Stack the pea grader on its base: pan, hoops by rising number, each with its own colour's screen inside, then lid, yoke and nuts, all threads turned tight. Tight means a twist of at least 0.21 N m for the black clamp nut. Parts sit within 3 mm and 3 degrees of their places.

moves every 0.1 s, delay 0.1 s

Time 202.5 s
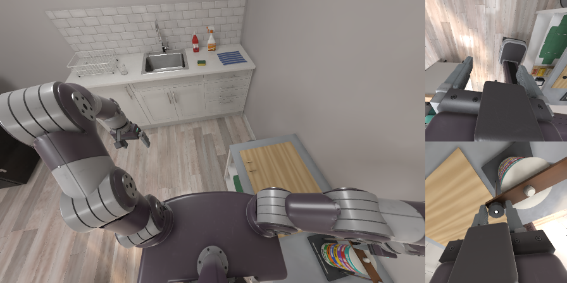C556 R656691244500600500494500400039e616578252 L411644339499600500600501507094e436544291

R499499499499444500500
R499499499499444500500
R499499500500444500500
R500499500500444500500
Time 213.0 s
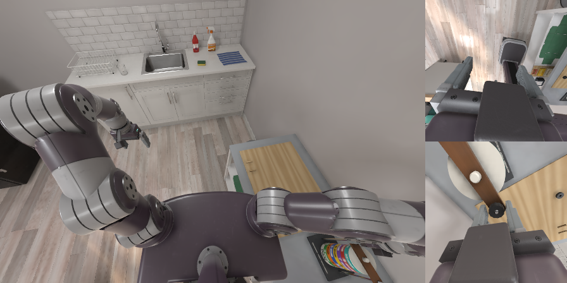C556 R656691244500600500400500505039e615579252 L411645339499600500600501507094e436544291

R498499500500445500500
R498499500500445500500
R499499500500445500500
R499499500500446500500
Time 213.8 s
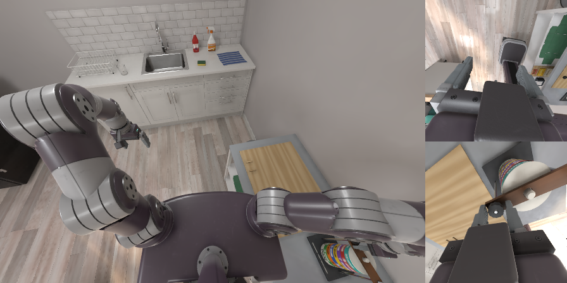C556 R656691244500600500511500401039e615579252 L411645339499600500600501507094e436544291

R499499500500446500500
R499499500500445500500
R499499500500445500500
R498499500499445500500
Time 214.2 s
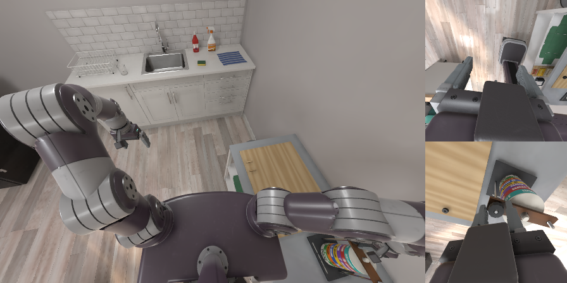C556 R656691244500600500573500432039e615579252 L411645339499600500600501507094e436544291

R499499500499446499500
R499499500500446499500
R499499500500445500500
R499499499500446500500
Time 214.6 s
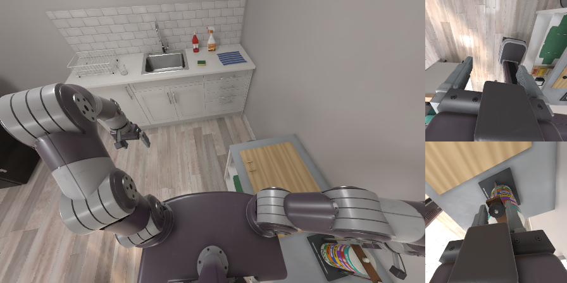C556 R656691244500600500599500516039e615579252 L411645339499600500600501507094e436544291

R499499500500458500500
R499499500500479500500
hold
hold
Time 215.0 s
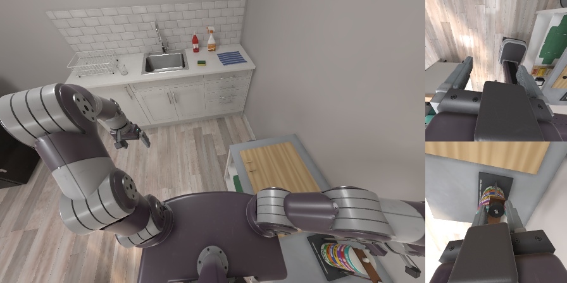C556 R656691244500600500585500553039e615579252 L411645339499600500600501507094e436544291

hold
R499499500500501500461
hold
hold
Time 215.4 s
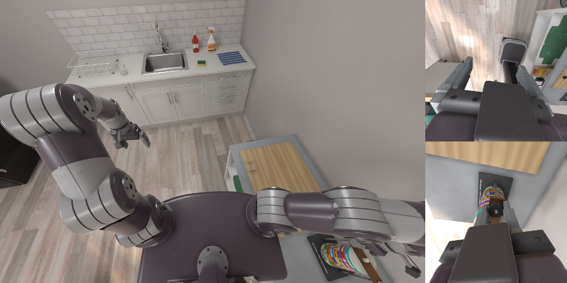C556 R656691244500600500585500552031e615579252 L411645339499600500600501507094e436544291

hold
R498499500500512500500
R498499500500533500500
R498499500500549500500
R498499500500554500500
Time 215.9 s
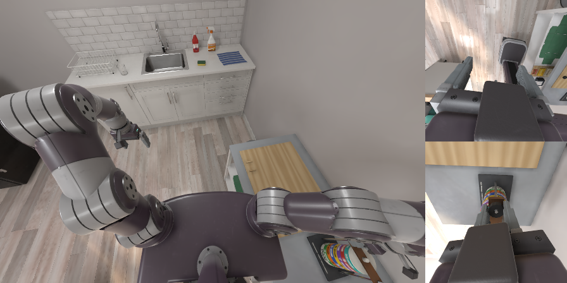C556 R656691244500600500595500532031e615579252 L411645339499600500600501507094e435544291

R499499500500554500500
R499499500500555500500
R499499500500554500500
R499498500500555500500
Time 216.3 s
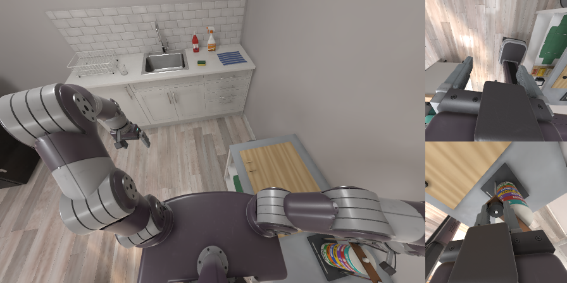C556 R656692244500600500588500453031e615579252 L411645339499600500600501507094e436544291

R499498500500555500500
R499498500500554500500
R499498499500554500500
R499498499501554500500
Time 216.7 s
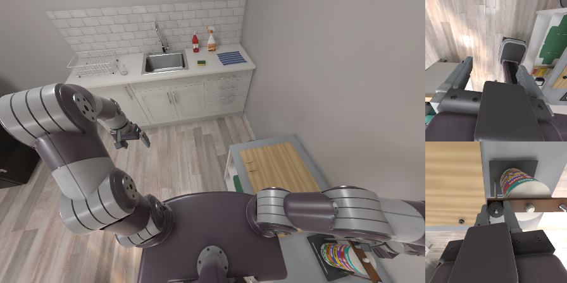C556 R656692244500600500527500404031e615579252 L411645339499600500600501507094e435544291

R499498499501554500500
R499498499500555500500
R499498499500555499500
R499498499500555499500
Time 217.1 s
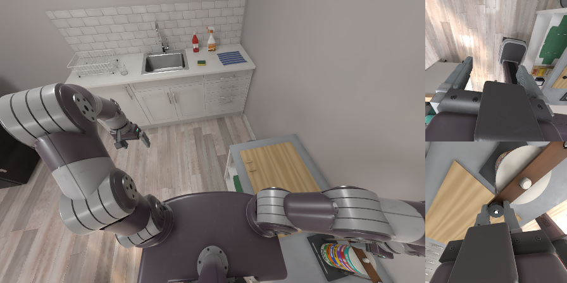C556 R656692244500600500449500414031e615580252 L411645339499600500600501507094e435544290

R499498499500555500500
R499498499501555500500
R499498499501555499500
R499498499500555499500
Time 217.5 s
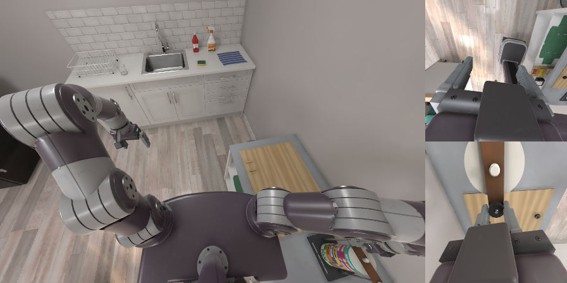C556 R656692244500600500402500478031e615580252 L411645339499600500600501507094e435544291

R499498499500554500500
R499498499500554500500
R498498499500542500510
R498498499500521500508
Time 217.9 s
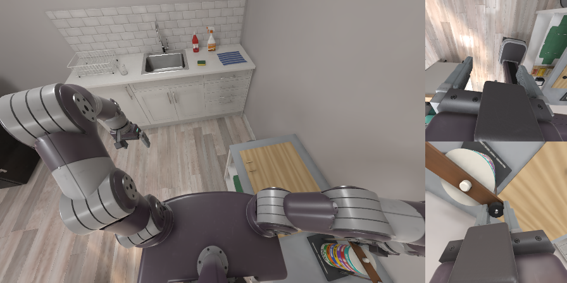C556 R656692244500600500417500555031e615580252 L411645339499600500600501507094e435544291

hold
R499499500500500500500
R499499500500488500500
R499499500500466500500
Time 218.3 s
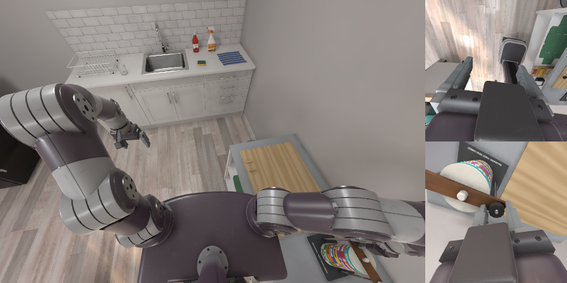C556 R656691244500600500429500570039e615579252 L411645339499600500600501507094e436544291

R499499500500451500500
R499499500500446500500
R499499500500446500500
R499499500500445499500
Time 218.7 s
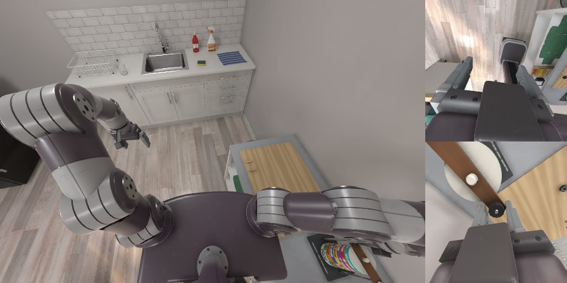C556 R656691244500600500401500515039e615580252 L411645339499600500600501507094e436544291

R499499500500446499500
R499499500499445500500
R499499500499446500500
R499499500500445500500
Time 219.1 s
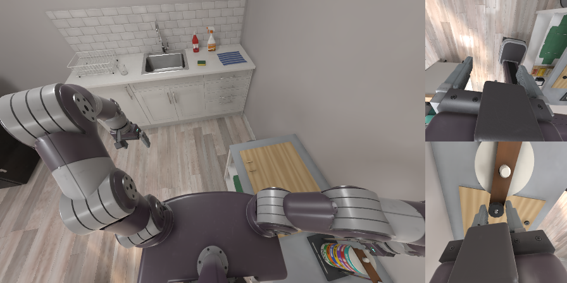C556 R656691244500600500421500438039e615579252 L411645339499600500600501507094e436544291

R499499500500445500500
R499499499500446500500
R499499499500446500500
R498499500500445500500
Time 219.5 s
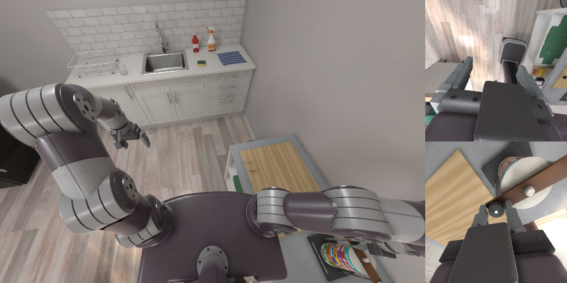C556 R656691244500600500490500400039e615580252 L411645339499600500600501507094e436544291

R498499500499445500500
R499499500499445500500
R499499500500445500500
R499499500500446500500
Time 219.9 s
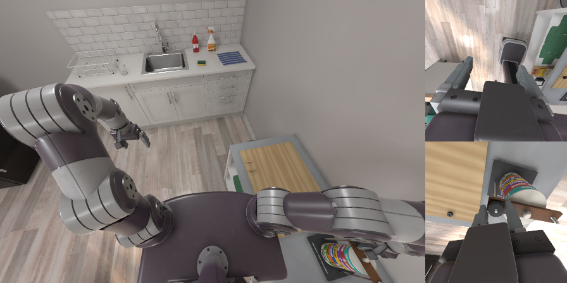C556 R656691244500600500566500425039e615580252 L411645339499600500600501507094e436544291

R499499500500446499500
R499499500500445499500
R499499500500446500500
R499499500499446500500
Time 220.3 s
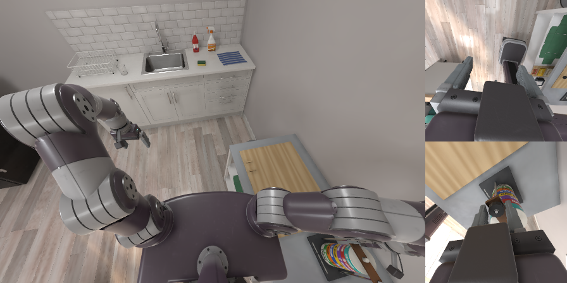C556 R656691244500600500600500496039e614580252 L411645339499600500600501507094e436544291

R499499500499457500500
R499499500500479500500
hold
hold
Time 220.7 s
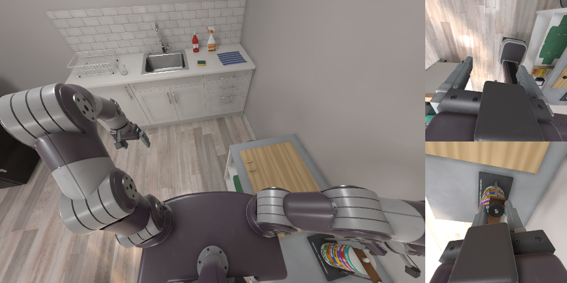C556 R656691244500600500585500552039e614580252 L411645339499600500600501507094e436544291

hold
R499499500500500500461
hold
hold
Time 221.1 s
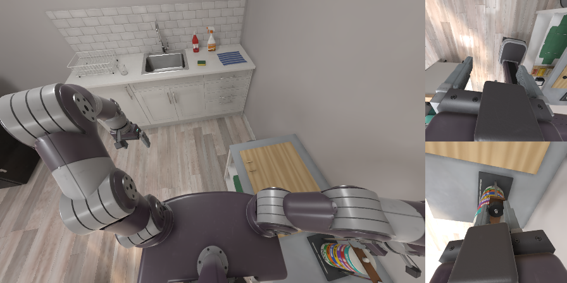C556 R656691244500600500585500553031e615580252 L411645339499600500600501507094e436544291

hold
R498499500500513500500
R498499500500534500500
R498499500500549500500
R498499500500554500500
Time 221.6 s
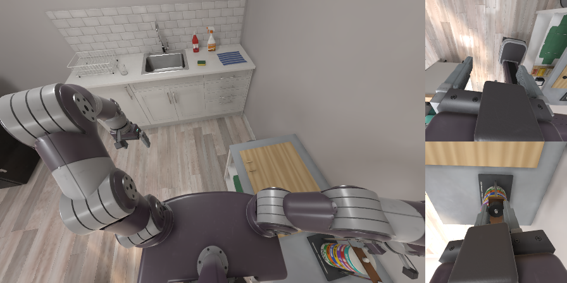C556 R656691244500600500595500531031e614580252 L411645339499600500600501507094e435544291

R499499500500554500500
R499499500500554500500
R499499500500555500500
R499499500500555500500
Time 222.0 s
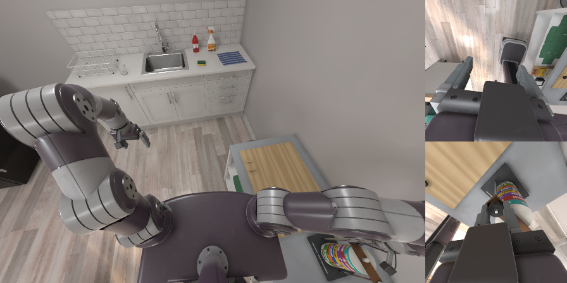C556 R656691244500600500583500445031e615580252 L411645339499600500600501507094e436544291

R499499500500554500500
R499499500500554500500
R499499500500554499500
R499499499500555499500
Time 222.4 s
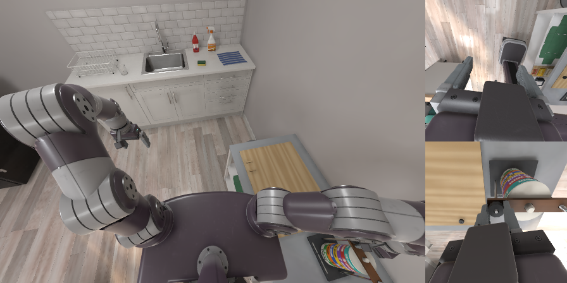C556 R656691244500600500527500404031e614580252 L411645339499600500600501507094e436544291

R499499499501555500500
R499499499501555500500
R499498499500554500500
R499498499500554500500
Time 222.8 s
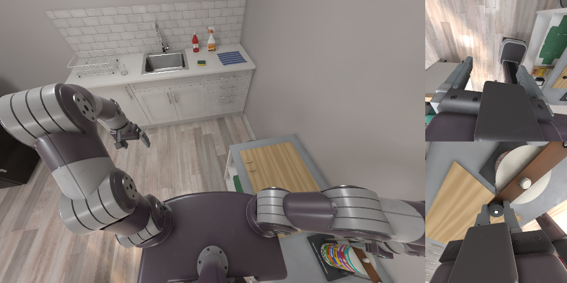C556 R656692244500600500449500414031e614580252 L411645339499600500600501507094e436544290

R499498499500555500500
R499498499500555499500
R499498499500555499500
R499498499500555500500
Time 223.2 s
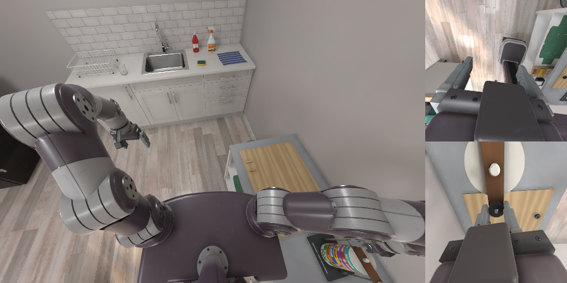C556 R656692244500600500403500478031e614580252 L411645339499600500600501506094e435544291

R499498499500554500500
R499498499500555499500
R498498499500543499510
R498498499500521500508
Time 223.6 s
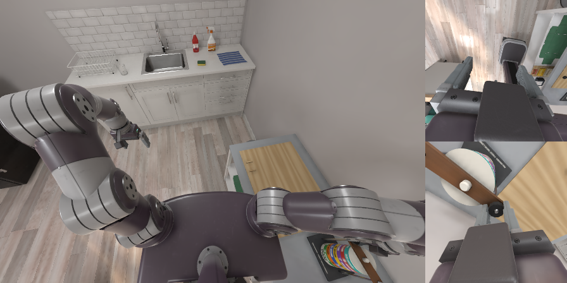C556 R656692244500600500417500556031e614580252 L411645339499600500600501507094e435544291

hold
hold
R500499500500487499500
R500499500500466499500
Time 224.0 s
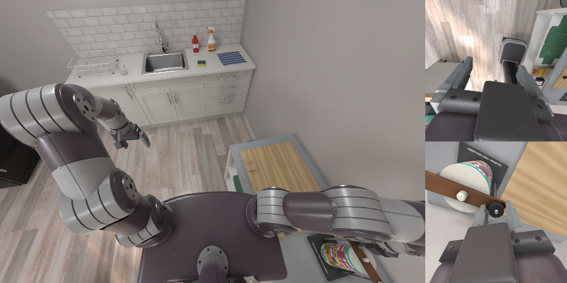C556 R656691244500600500429500570039e614580253 L411645339499600500600501507094e436544291

R499499500500451500500
R499499500500446500500
R499499500500445500500
R499499499500445500500
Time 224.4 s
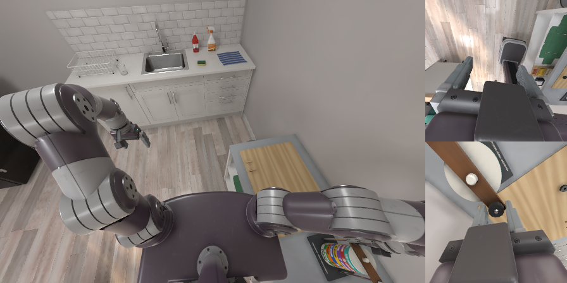C556 R656691244500600500401500515039e614580252 L411645339499600500600501507094e436544291

R499499499500446500500
R499499500500446500500
R498499500499445500500
R498499500499446500500
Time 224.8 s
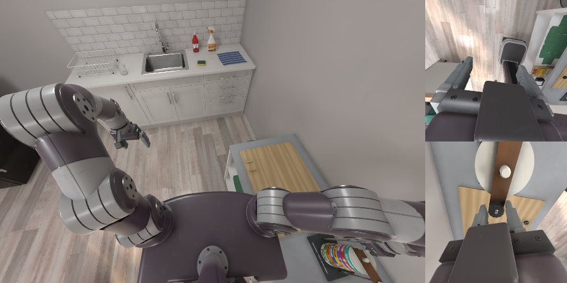C556 R656691244500600500421500438039e614580252 L411645339499600500600501507094e436544291

R499499500500446500500
R499499500500445500500
R499499500500445500500
R499499500500446500500
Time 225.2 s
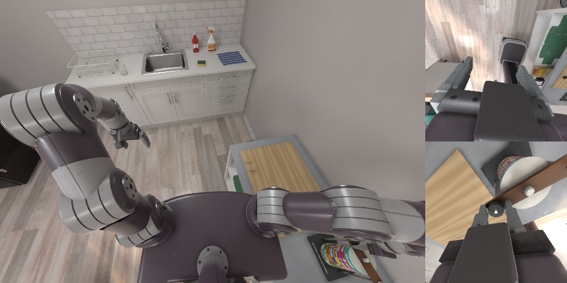C556 R656691244500600500491500400039e614580252 L411645339499600500600501507094e436544291

R499499500500446500500
R499499500500445500500
R499499500500445500500
R499499500500445499500
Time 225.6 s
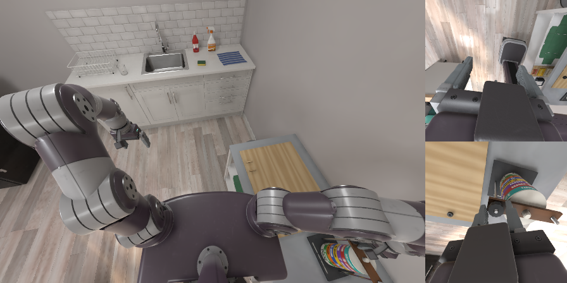C556 R656691244500600500566500425039e614580252 L411645339499600500600501507094e436544291

R498499500500445499500
R498499500499446500500
R499499500499446500500
R499499500500446500500
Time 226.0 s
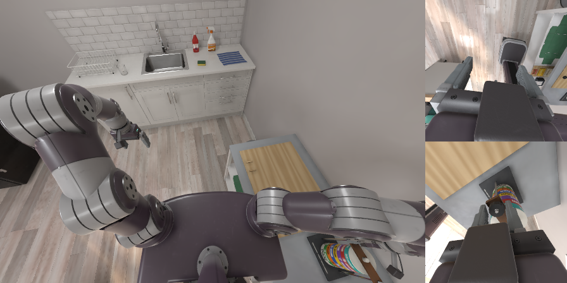C556 R656691244500600500600500496039e614580252 L411645339499600500600501507094e436544291

R499499500500457500500
R499499499500479500500
hold
R499499500
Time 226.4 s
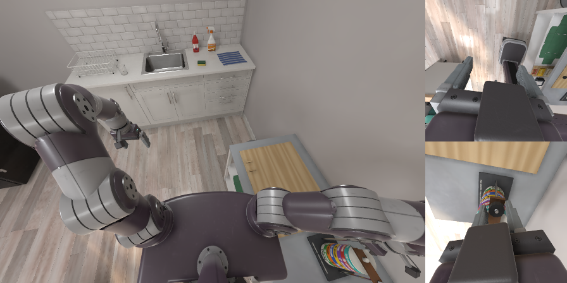C556 R656691244500600500585500552039e614580252 L411645339499600500600501507094e436544291

hold
R499499500500500499461
hold
hold
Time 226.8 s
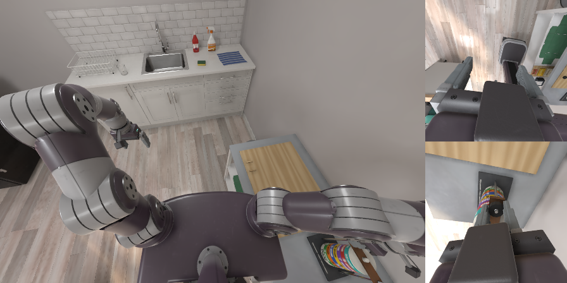C556 R656691244500600500585500552030e614580252 L411645339499600500600501507094e436544291

hold
R498499500500512500500
R498499500500534500500
R498499500500549500500
R499499500501554500500
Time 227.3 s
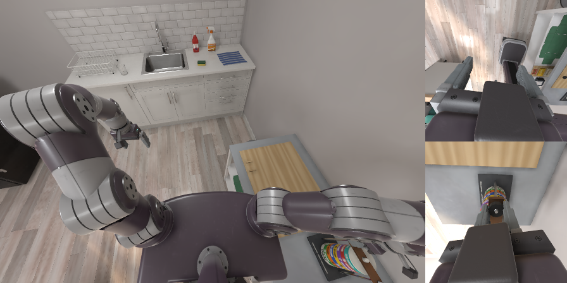C556 R656691244501600500595500531030e614580252 L411645339499600500600501507094e435544291

R499499500501554500500
R499499500500554500500
R499499500500555500500
R499499500501555500500
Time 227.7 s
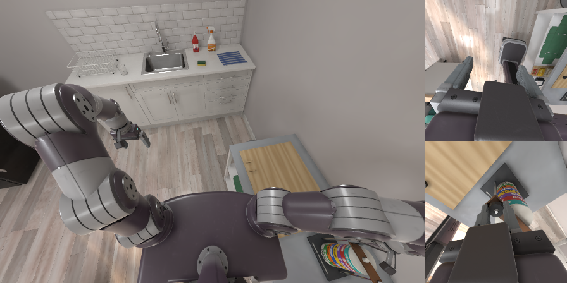C556 R656691244500600500589500454030e614580252 L411645339499600500600501507094e436544291

R499499500501555500500
R499499500501555500500
R499499499501554500500
R499498499501555500500
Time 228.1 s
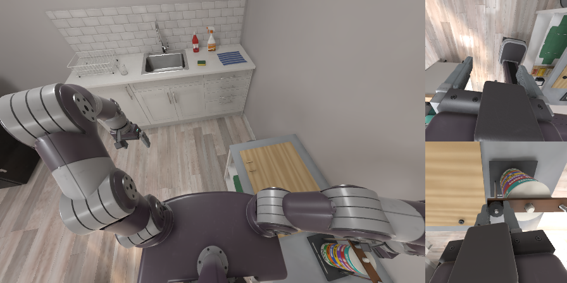C556 R656692244500600500527499404030e614580252 L411645339499600500600501507094e436544291

R499498499501555500500
R499498499501555500500
R499498499501555500500
R499498499501554500500
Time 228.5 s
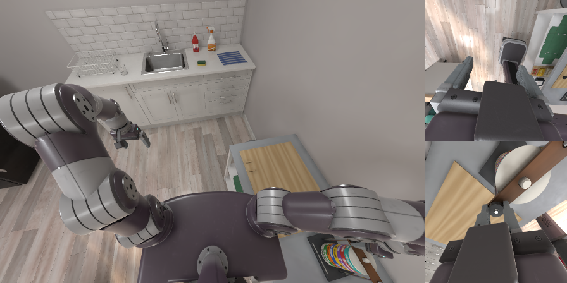C556 R656692244500600499448499414030e614580252 L411645339499600500600501507094e435544290

R499498499501555499500
R499498499501555499500
R499498499500555499500
R499498499500555499500
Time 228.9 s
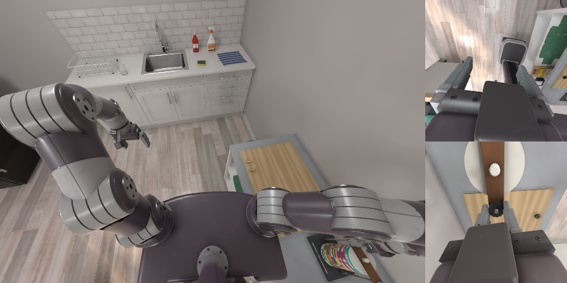C556 R656692244500600500402500478030e614580252 L411645339499600500600501507094e435544291

R499498499500554499500
R499498499500554499500
R499498499500543499500
R498498499500521499500
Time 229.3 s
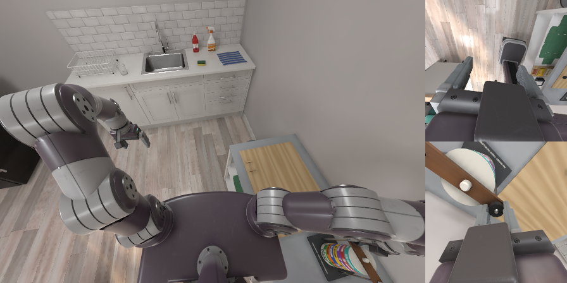C556 R656692244500600500417500555030e614580252 L411645339499600500600501507094e435544291

R498498499500506499500
hold
hold
R498498499500499500514
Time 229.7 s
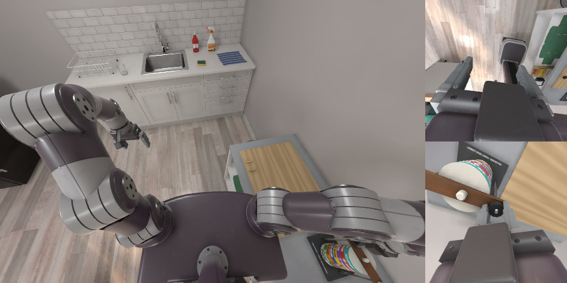C556 R656692244500600500429500570030e613580252 L411645339499600500600501507094e435544291

hold
hold
hold
R500494500
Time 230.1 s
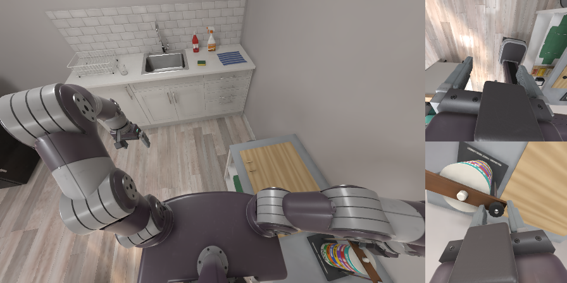C556 R656691244500600500429500570044e614580252 L411645339499600500600501507094e436545291

R500483500
R495478503500499500500
R486481507500497500500
R477488512500493500500
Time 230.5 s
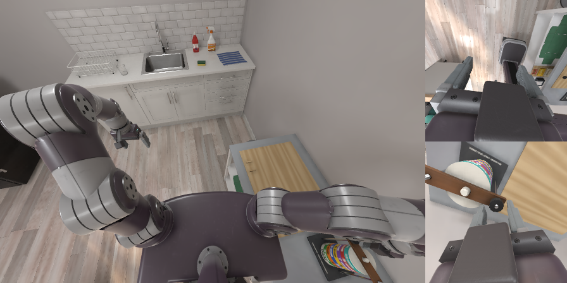C556 R655686244500600500428500570044e612576253 L411645339499600500600501507094e435544291

R471496516500487500500
R469504518500482500500
R470509517500481500500
R472513516500481501508
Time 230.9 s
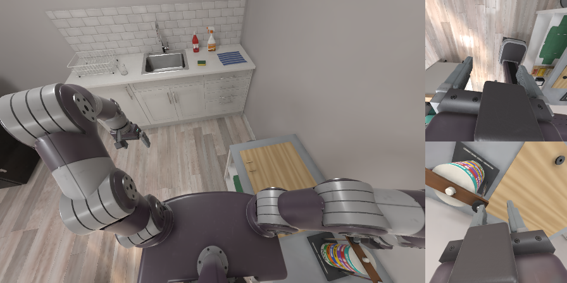C556 R645684251501600500417501556044e607569256 L411645339499600500600501507094e436544291

R474515514500481501500e502501507 Le500501500
R474517514500480500500
R475518513500481500500
R476518513500481500500
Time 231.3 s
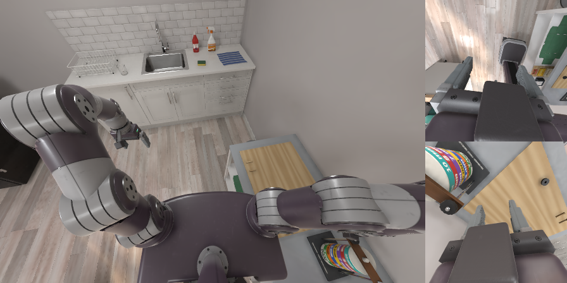C556 R632692258501600500403501526052e607571261 L411645339499600500600501507094e436545291

R476519513500481500500
R476520513500481500500
R477520513501481500500
R476521513500481501500
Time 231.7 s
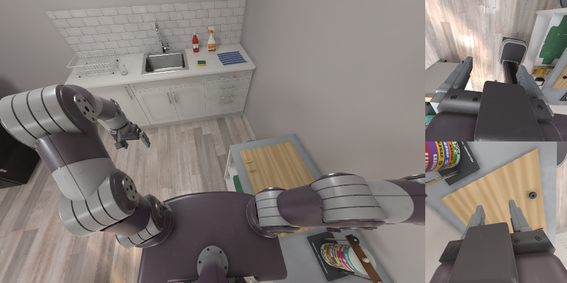C556 R624700263501600499400501501052e608575264 L411645339499600500600501507094e436545291

R477520512500481500500e509517512 Le500501500
R477520512500481500500
R477520512500481500500
R477521512500481500500
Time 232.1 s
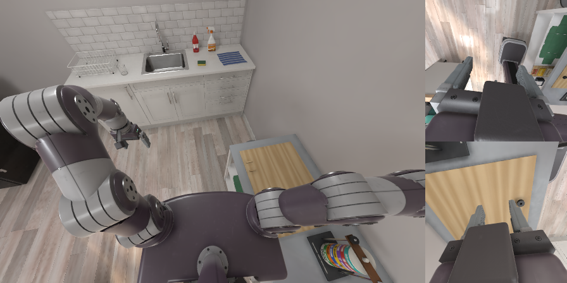C556 R614709269500600500404500473052e612583269 L411645339499600500600501507094e436545290

R476520512500481500500
R476520513500481500500
R477520513501480500500
R477520512501480500500
